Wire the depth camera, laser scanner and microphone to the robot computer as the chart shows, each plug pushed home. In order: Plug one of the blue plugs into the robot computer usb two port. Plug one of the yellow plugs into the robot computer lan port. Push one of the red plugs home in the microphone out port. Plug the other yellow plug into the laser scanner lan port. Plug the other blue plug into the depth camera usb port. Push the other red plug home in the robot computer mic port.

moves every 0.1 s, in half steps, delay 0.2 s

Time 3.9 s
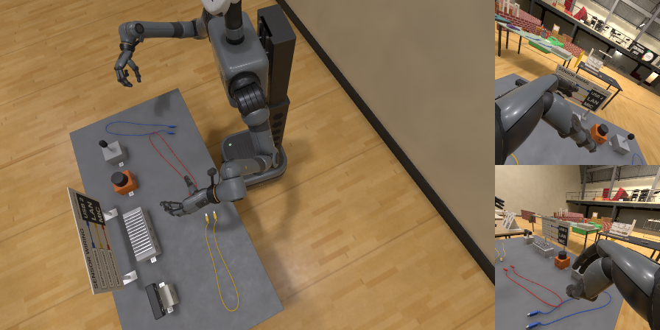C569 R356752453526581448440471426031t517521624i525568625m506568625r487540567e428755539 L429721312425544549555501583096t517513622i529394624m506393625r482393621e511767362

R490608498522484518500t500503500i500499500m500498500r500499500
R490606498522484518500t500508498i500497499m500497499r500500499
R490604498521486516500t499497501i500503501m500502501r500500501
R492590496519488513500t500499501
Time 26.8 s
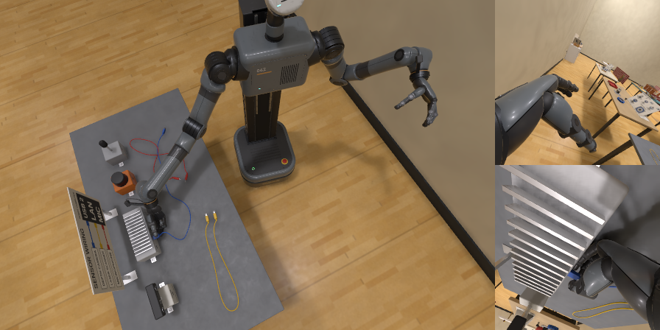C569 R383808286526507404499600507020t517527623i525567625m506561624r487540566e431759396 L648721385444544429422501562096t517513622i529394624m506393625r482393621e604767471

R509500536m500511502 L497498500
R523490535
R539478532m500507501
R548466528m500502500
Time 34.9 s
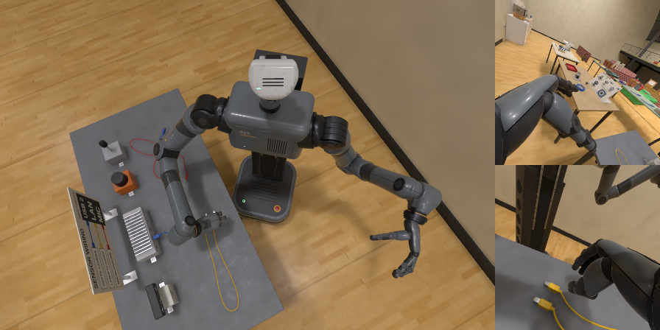C569 R451798302506598521595488529024t517526624i525567625m506567624r487540567e404753366 L599721259419544462458501591096t517513622i529394624m506393625r482393621e599767355

R489552512500502500500
R490550513
R493544511
R497536505
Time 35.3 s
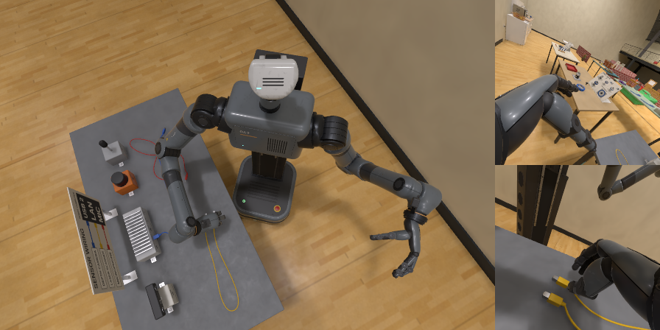C569 R449808305506597521595488528024t517526624i525567625m506567624r487540567e405754369 L599721259419544462458501591096t517513622i529394623m506393625r482393621e599767355

R500528503
R498522501
R500514500
R500510500
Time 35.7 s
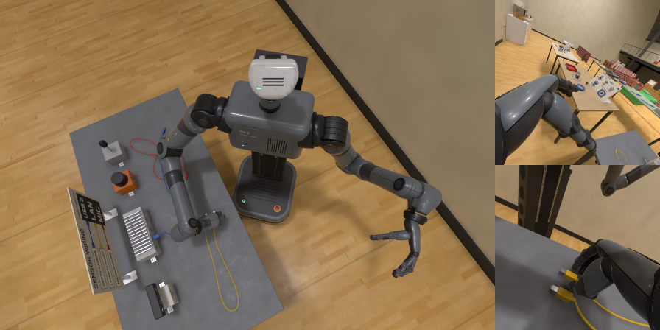C569 R448815306506598521595488528024t517526624i525567625m506567624r487540567e406756370 L599721259419544462458501591096t517513622i529394623m506393625r482393621e599767355

hold
hold
hold
Rt499502500i500496500m500498500
Rt499504500i499494500m500495500
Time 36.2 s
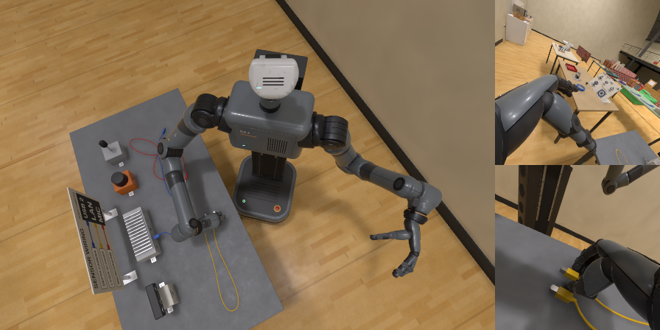C569 R448816305506598521595488528024t517527623i525567625m506567624r487540567e407756369 L599721259419544462458501591096t517513622i529394623m506393625r482393621e599767355

Ri499494499
Rt499504500i499494499m500495500
Rt500504500i499494500m500495500
Rt500504500i500496500m500495500
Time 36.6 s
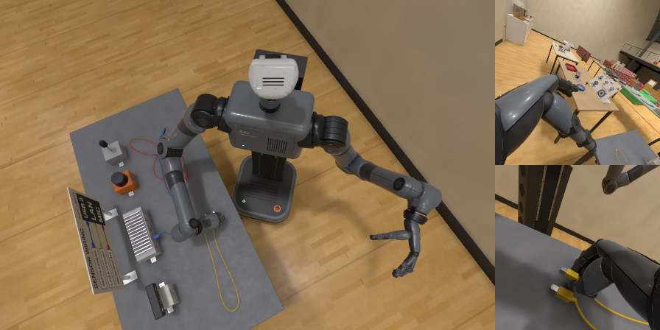C569 R448816305506598521595489528016t517529624i525561624m506563624r487540567e407756369 L599721259419544462458501591096t517513622i529394623m506393625r482393621e599767355

Rt500505500m500495500
Rt499500500i500501500m500495500
Rm500495500
Rt500502500i500499500m500497500
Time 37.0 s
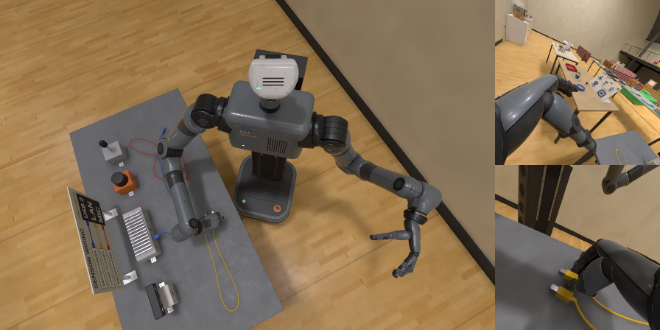C569 R448816305506598521595489528010t517531624i524558625m506557625r487540567e407756369 L599721259419544462458501591096t517513622i529394623m506393625r482393621e599767355

Rt501512497i500494498m500497498r500500499
Rt502521494i499490497m500494496r500500497
Rt502526490i499488495m500491494
R501502502i499487495m500490494r500500497
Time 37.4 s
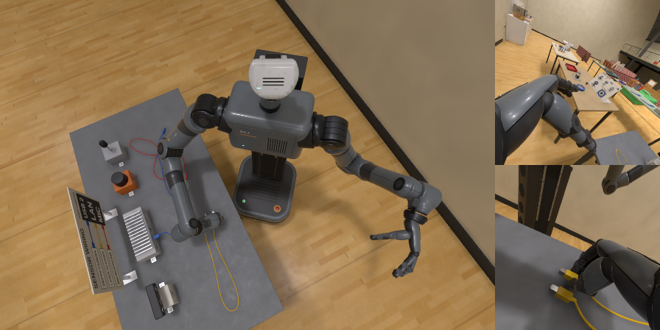C569 R448816305506598521595488528008t517532624i524558625m506555625r487540566e407756369 L599721259419544462458501591096t517513622i529394623m506393625r482393621e599767355

R501498502r500500497
R501490502r500500497
R500480500500502500500t502521493i499488496m500491496r500500497
R500470497504506502500t502517495i499490497m500492497r500500497
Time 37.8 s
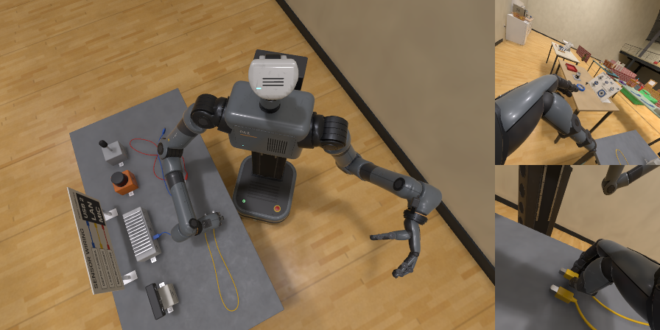C569 R448816306506598521595488528006t517534623i524558625m506555624r487540562e407756369 L599721259419544462458501591096t517513622i529394623m506393625r482393621e599767355

R505464493507510505500t502517494
R510466484512522508500t502518494i499489496r500501498
R514470476519534513500m500491496r500501498
R519478466526548520500
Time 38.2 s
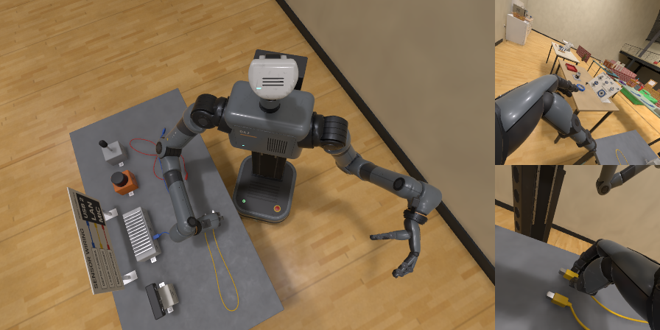C569 R449810305505597524597490521006t517534624i524558625m506555625r487540559e405755370 L599721259419544462458501591096t517513622i529394623m506393625r482393621e599767355

R521484459532558523500t502520493r500501499
R524490457536566525500t502522492i499487495m500490495
R525492454537570524500t503524491i499486495m500489494r500502499
R523494455538574521500t503525491m500488494
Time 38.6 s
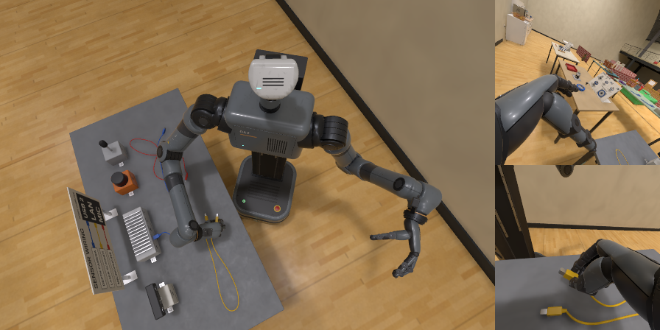C569 R453805298504590542598504483006t517534624i524558625m506555625r487542557e407755365 L599721259419544462458501591096t517513622i529394623m506393625r482393621e599767355

R523496455535574518500t503525490
R521494457535576515500
R520494458536576512500
R520496458534576511500
